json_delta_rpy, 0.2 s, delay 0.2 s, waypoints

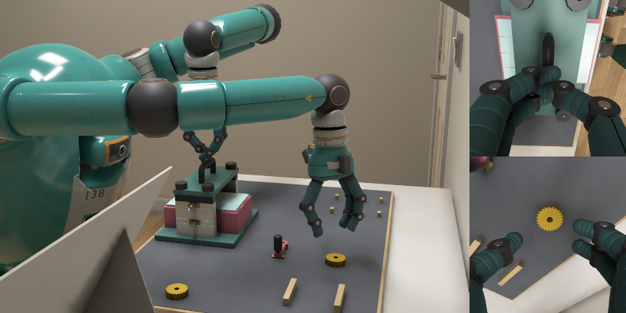R 643 -1 887, 7 -5 -100, 59 81 0, 49, tips 0 -33 145, 12 32 147, -12 33 147. L 356 61 973, 0 0 -100, -99 -13 0, 0, tips 0 -5 137, 12 4 142, -12 5 143. Base. Camera 898 -932 1285, -42 87 -27, 90 43 -2

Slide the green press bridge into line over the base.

{"right": {"position": {"x": 0.2, "y": 0.1, "z": -0.4}, "rotation": {"roll": 0.2, "pitch": 0.1, "yaw": -0.2}, "grip": 0.38, "thumb": {"thumb_x": 0.0, "thumb_y": -0.1, "thumb_z": 0.0}, "index": {"index_x": 0.0, "index_y": -0.1, "index_z": 0.2}, "middle": {"middle_x": 0.0, "middle_y": 0.1, "middle_z": -0.1}}, "left": {"position": {"x": 0.0, "y": 0.0, "z": 4.0}, "rotation": {"roll": -0.1, "pitch": 0.5, "yaw": 0.6}, "grip": 0.14, "thumb": {"thumb_x": 0.0, "thumb_y": 26.4, "thumb_z": 5.3}, "index": {"index_x": 0.0, "index_y": -23.5, "index_z": 7.4}, "middle": {"middle_x": 0.0, "middle_y": -23.5, "middle_z": 7.3}}, "base": {"forward": -0.3, "left": 0.4, "turn_left": 0.0}}
